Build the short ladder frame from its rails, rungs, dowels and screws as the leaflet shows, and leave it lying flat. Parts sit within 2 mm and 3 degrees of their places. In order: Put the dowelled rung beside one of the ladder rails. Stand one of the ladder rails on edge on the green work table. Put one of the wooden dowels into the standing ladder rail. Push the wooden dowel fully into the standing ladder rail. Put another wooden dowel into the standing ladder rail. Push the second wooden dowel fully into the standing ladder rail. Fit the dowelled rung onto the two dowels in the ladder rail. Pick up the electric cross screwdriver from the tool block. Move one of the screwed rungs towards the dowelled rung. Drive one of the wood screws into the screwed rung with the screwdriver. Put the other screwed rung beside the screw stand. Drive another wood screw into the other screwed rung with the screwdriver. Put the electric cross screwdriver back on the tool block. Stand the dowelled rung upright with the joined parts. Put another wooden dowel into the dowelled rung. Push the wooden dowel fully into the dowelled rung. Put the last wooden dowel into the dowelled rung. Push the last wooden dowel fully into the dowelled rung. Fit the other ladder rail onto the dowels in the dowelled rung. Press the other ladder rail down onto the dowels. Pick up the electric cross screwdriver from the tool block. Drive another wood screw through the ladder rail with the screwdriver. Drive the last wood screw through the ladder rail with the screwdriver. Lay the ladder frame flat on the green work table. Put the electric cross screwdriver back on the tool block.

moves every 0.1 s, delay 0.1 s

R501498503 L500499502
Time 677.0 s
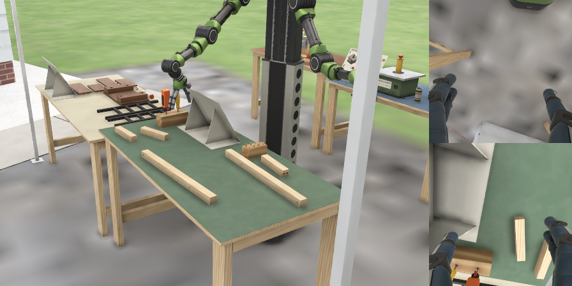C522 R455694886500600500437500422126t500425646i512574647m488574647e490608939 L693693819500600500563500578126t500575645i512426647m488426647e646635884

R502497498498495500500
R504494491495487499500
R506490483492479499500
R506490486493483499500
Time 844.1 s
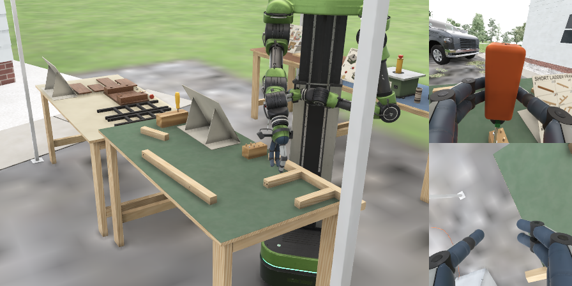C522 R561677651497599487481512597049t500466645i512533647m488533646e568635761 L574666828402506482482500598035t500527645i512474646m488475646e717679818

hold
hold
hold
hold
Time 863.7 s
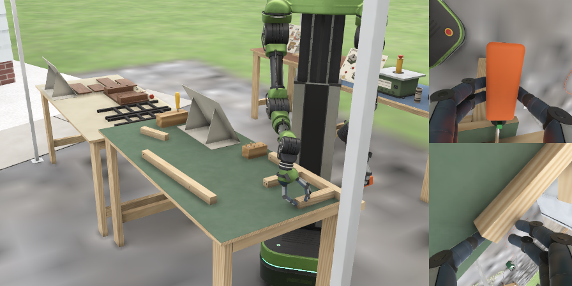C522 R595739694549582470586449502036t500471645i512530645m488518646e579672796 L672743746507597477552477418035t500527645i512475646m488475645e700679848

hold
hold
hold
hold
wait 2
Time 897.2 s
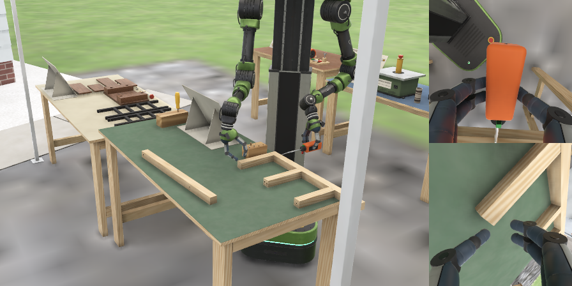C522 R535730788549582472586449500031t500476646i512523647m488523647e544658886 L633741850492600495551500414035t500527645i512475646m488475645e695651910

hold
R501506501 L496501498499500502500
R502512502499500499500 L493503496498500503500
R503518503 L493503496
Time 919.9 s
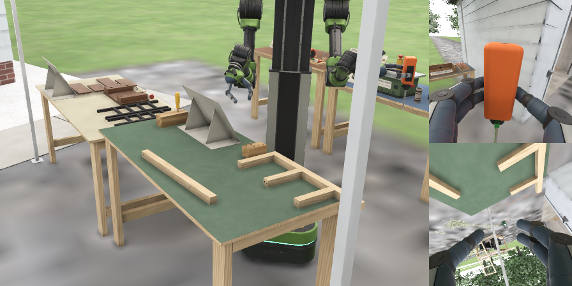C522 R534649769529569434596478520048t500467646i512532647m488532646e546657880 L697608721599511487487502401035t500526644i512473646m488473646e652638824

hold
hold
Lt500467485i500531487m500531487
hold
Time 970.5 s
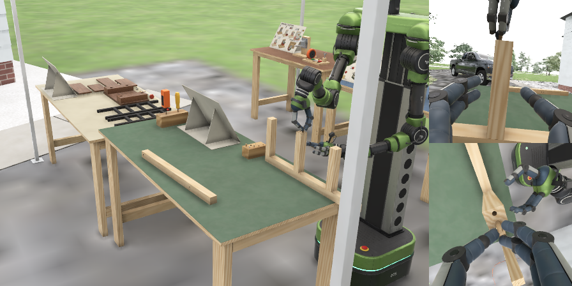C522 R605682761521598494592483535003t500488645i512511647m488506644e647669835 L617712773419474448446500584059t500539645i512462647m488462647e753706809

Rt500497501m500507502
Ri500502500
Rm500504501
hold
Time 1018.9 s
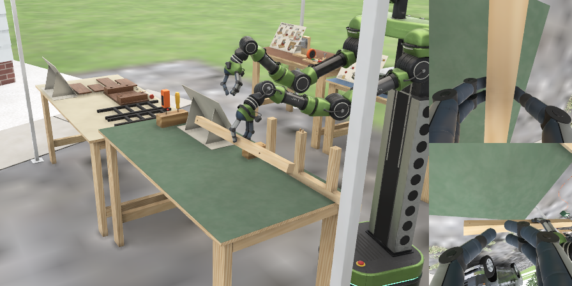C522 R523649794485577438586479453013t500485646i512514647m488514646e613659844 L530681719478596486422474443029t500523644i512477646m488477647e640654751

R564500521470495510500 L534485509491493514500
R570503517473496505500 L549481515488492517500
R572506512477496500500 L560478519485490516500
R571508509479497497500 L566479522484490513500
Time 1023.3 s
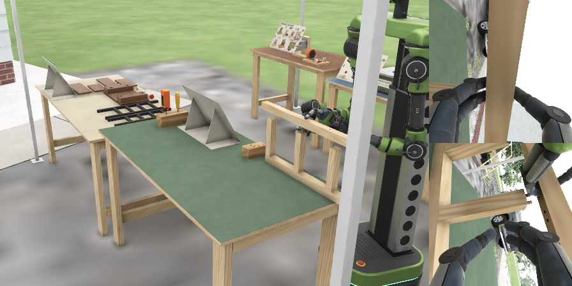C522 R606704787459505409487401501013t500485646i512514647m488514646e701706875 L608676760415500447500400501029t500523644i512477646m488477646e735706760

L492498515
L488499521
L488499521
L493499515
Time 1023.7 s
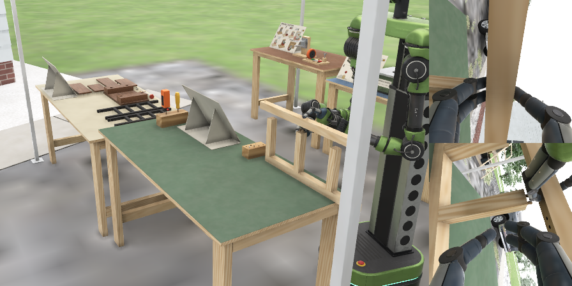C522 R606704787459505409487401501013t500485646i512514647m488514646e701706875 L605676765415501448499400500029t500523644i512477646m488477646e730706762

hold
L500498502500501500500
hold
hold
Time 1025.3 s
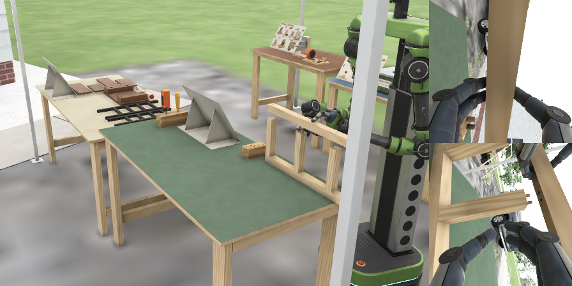C522 R606704787459505409487401501013t500485646i512514647m488514646e701706875 L614676750414500449499400500029t500523644i512477646m488477646e746704760

hold
L501503502501498499500
L501507503501498498500
L501510503501498498500
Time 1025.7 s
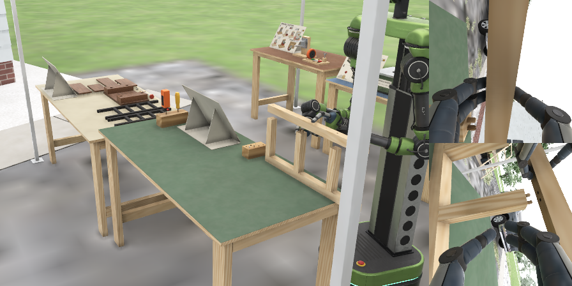C522 R606704787459505409487401501013t500485646i512514647m488514646e701706875 L614677751415502448498400500029t500523644i512477646m488477646e745704759

L501510501
L501508501
L501507501
L502506501
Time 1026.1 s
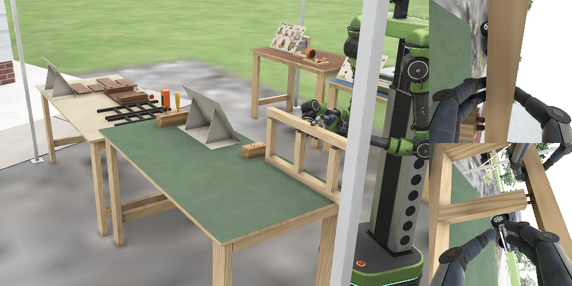C522 R606704787459505409487401501013t500485646i512514647m488514646e701706875 L614681751415503447497400499029t500523644i512477646m488477646e745704759

L502506500
L501506500
L501506500
hold
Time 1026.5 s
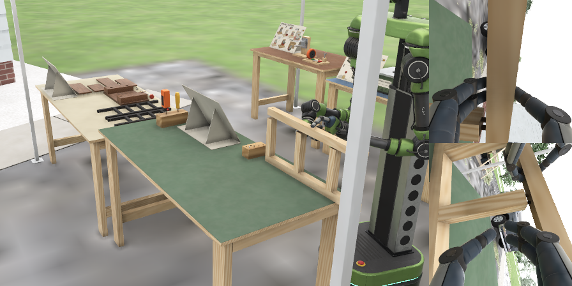C522 R606704787459505409487401501013t500485646i512514647m488514646e701706875 L614683751415502447498400499029t500524645i512477646m488478646e745704759

hold
hold
R509494498500491497500
R518487496500482495500 Lt500467485i500529486m500529486
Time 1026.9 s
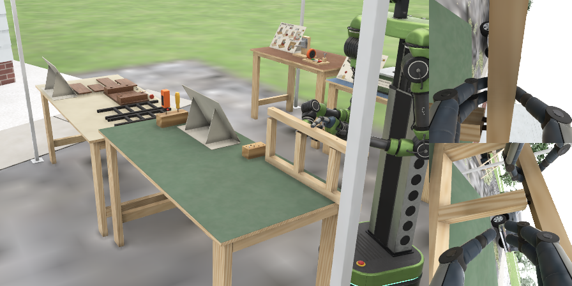C522 R607703787461505408487401500013t500485646i512514647m488514646e700706875 L614683751415502447498400499029t500524645i512478646m488479646e745704759

R526472494498472494500
R529458492495468494500 L500503500
R523445491492470493500
R514438489491477492500
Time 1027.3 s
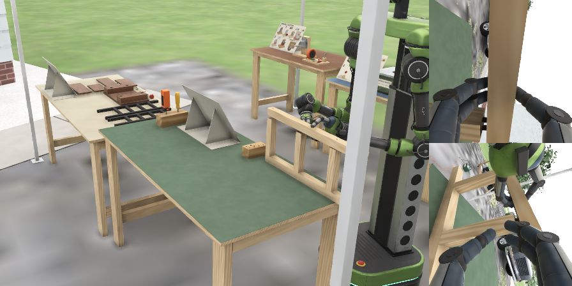C522 R616691784493502400479402499013t500485646i512514647m488514646e689707870 L614683751415502447498400499029t500525645i512478646m488479646e745704759

R499437484491489487500
R487439479493501481500
R477447476496512474500
R473456476499519468500
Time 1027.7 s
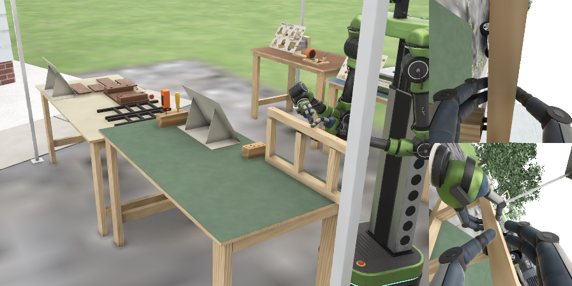C522 R613670778497495400460409506013t500485646i512514647m488514646e674705863 L614683751415502447498400499029t500525645i512478646m488479646e745704759

R472468479501524464500
R475478484502526461500
R479488489502527461500
R484494493502526460500
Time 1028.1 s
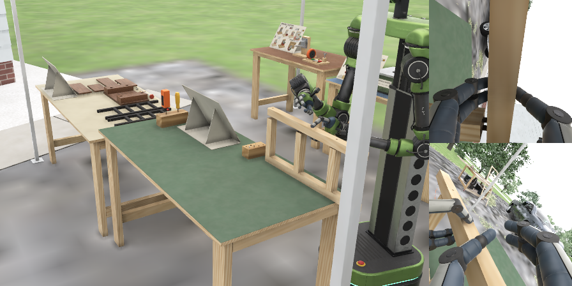C522 R603661771467506406428434521013t500485646i512514647m488514646e667703858 L614683751415502447498400499029t500525645i512478646m488479646e745704759

R489500496502525460500
R493504499502525460500
R498507501502524460500
R503509502502523461500
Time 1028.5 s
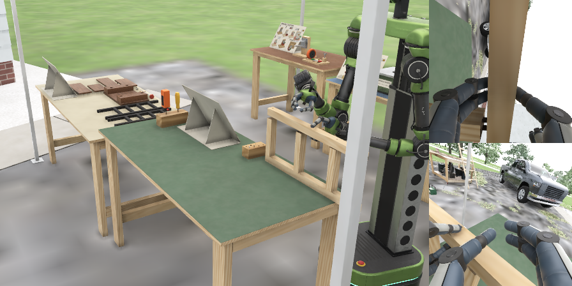C522 R600663770449530419415471543013t500485646i512514647m488514646e665702855 L614683751415502447498400499029t500525645i512478646m488479646e745704759

R505510502501519467500
R506512502501514475500
R504516502500508485500
R502520501500504493500
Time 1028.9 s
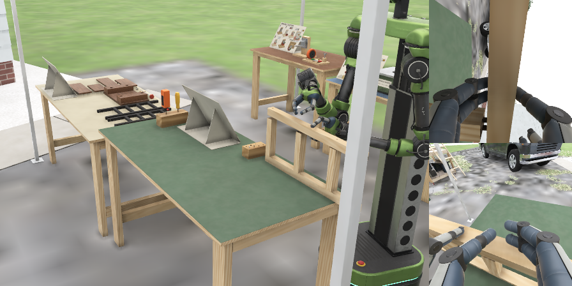C522 R601667771448549430419499559013t500485646i512514647m488514646e666702854 L614683751415502447498400499029t500525645i512478646m488479646e745704759

R501516501
hold
hold
hold
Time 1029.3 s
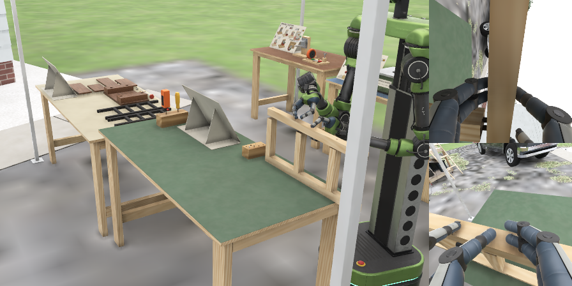C522 R601672771448550430420500560013t500485646i512514647m488514646e668703855 L614683751415502447498400499029t500525645i512478646m488479646e745704759

R501500500
hold
Lt500466485i500528487m500528488
R501500500
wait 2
R501503500 L501505501
R501507501 L501508501
R501510501 L501510501
R501511501m500500501 L501512500
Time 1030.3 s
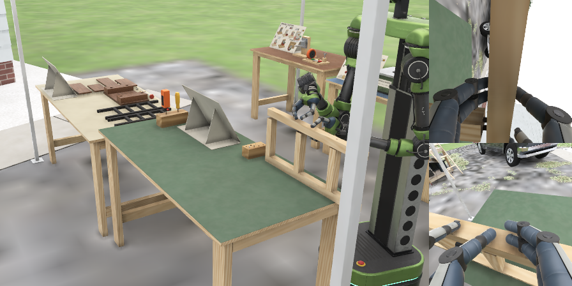C522 R601673771448549430420500560013t500485646i512514647m488515646e669703856 L614684751415501447499400499029t500525645i512479646m488479646e745704759

R501513500 L500512500
R500514500 L500513500
R500515499 L499513500t500463483i500525488m500525488
R500517499 L499513499
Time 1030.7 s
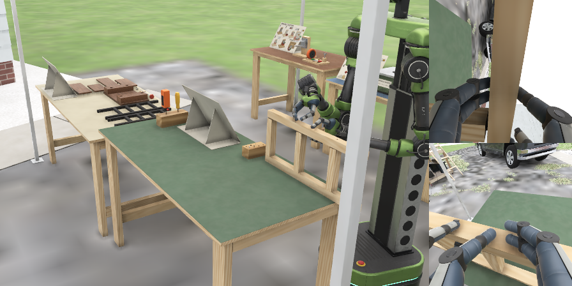C522 R601674772447548430420499560013t500485646i512514647m488514646e671704857 L615685751415500447499400500029t500527645i512481645m488481646e745704759

R500517499 L499513499t500461480i500523490m500525489
R499518499 L499513499
Rm500500502 L499513499
hold
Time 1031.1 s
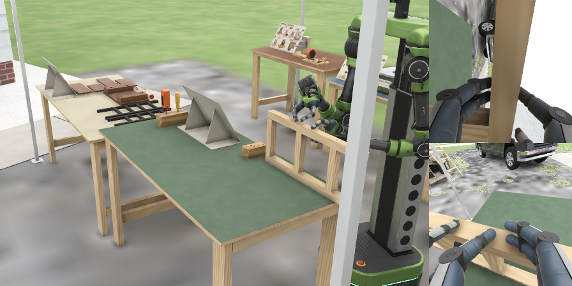C522 R602675772446547430420498560012t500485646i512514647m488514646e672704858 L615686751415500447500400500029t500529645i512483645m488483645e745704759

Rm500501502
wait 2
Rm500502503 L499506499t500477493i500511496m500512496
L500502500t500499500i500500501m500500501
L501497500t500501500i500498500m500498500
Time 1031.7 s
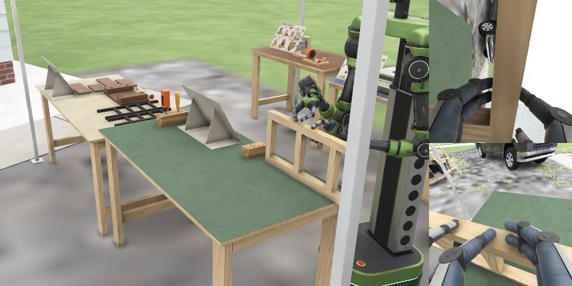C522 R602675772446546430420498560012t500485646i512514647m488514646e672704858 L615686751415501447499400500030t500530645i512483645m488483646e745704759

L501493501t500502500i500497500m500497500
Rm500503503 L501493501t500503500i500497499m500497499
R500515499 L502495501t500507500i500489500m500489500
R500510499 L507497504t500510500i500483499m500482499
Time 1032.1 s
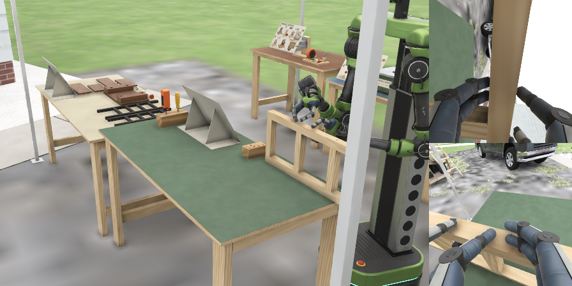C522 R601675772446547430420498560012t500485646i512514647m488514646e672704858 L615685752415503447497400499040t500534645i512476646m488476647e746704759

R500502499 L514499508t500506500i500482499m500482499
R499493498m500503502 L521501513t500501500i500491500m500491500
R499483499 L526501516i500498501m500498500
R500472499 L527500516i500502501m500502500
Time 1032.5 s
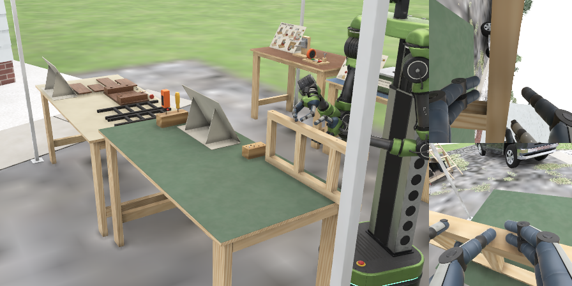C522 R601674771448549431420499560013t500485646i512514647m488515648e669703856 L620685755415503447497400499063t500540645i512460646m488460646e750703755

R502467501m500499499 L525499514m500502500
R502475501m500498498 L517500510
hold
hold
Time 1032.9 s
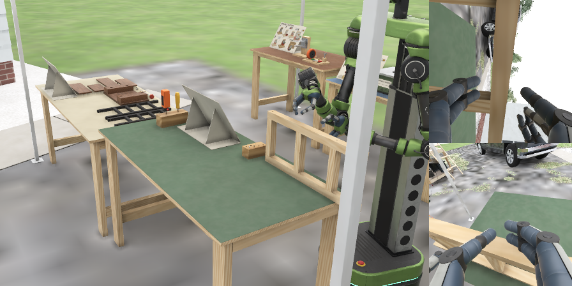C522 R601664771448550430420500560013t500485646i512514647m488515647e663701852 L628685759415503447497400499060t500539645i512462647m488462646e752701750

hold
hold
L507495500506502506500t500503500i500497500m500497500
L514491498514505512500
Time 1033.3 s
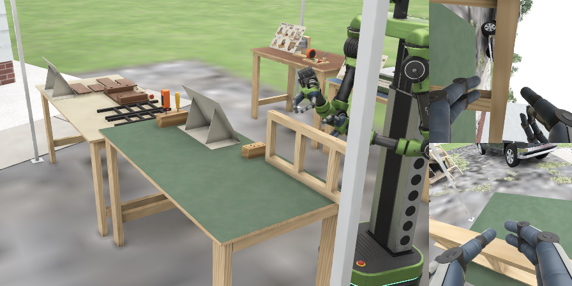C522 R601664771448550430420500560013t500485646i512514647m488514647e663701852 L628685759415503447497400499060t500539645i512462647m488462646e753701750

L522485497523508520500
L526482496529510526500
L527477496532511530500
L526475496532512532500
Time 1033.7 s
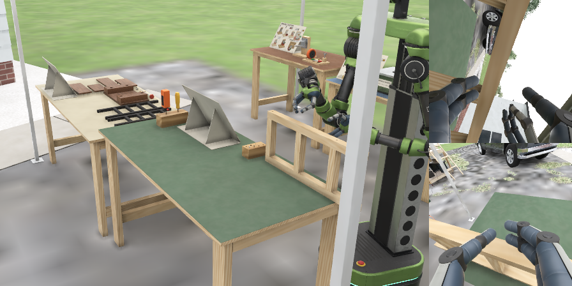C522 R601664771448550430420500560013t500485646i512514647m488514647e663701852 L635679758411495456520406471065t500542645i512459647m488459646e757699746

L524473496532512533500
L521473495531513534500
L518472495531513534500
L515473495531513534500
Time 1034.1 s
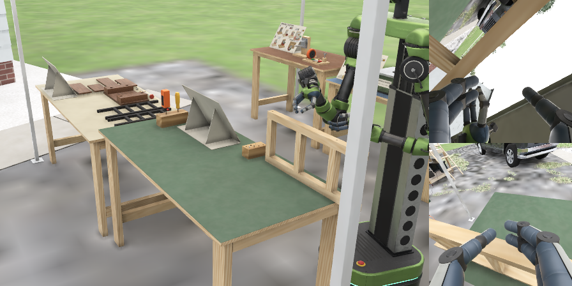C522 R601664771448550430420500560013t500485646i512514647m488514647e663701852 L642670757411473464545438436066t500542645i512459647m488459646e758698743

L512474494531513534500
L509475494530512534500
L505477492530512534500
L501478492530512534500
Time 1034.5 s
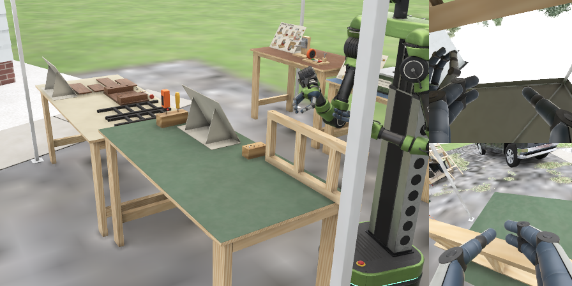C522 R601664771448550430420500560013t500485646i512514647m488514647e663701852 L647660755421451463549485414066t500542645i512459647m488459646e754700746

L498480490530513535500
L495482488530512535500
L492483486530512535500
L490485485530512535500
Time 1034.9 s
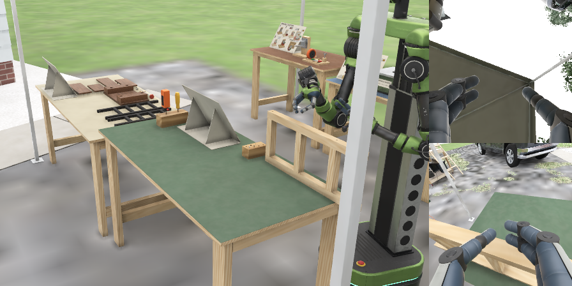C522 R601664771448550430420500560013t500485646i512514647m488514647e663701852 L646653751439436454531535411066t500542645i512459647m488459646e746703752

L489486483529512536500
L488488481529511537500
L487489478528510537500
L486491476528510537500
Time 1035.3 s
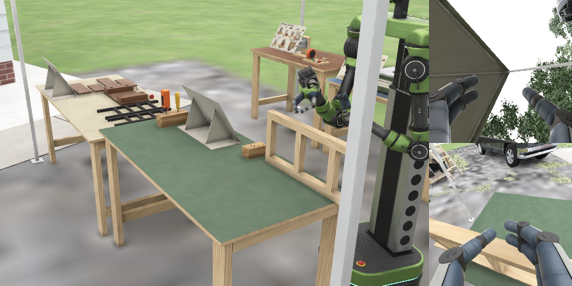C522 R601664771448550430420500560013t500485646i512514647m488514647e664701852 L642649744462432437495569428066t500542645i512459647m488459646e736706759

L485492474527509537500
L486494473527509538500
L486496471527508539500
L486498470527507539500
